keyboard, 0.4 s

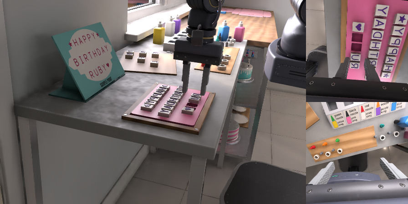R 327 52 1336, 0 100 0, 48 0 88, 110. L 121 277 759, 0 100 0, -95 0 31, 35. Camera 322, 2 39 92, 100 -6 0

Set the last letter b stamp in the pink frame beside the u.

L> a33 r21 w66 q2
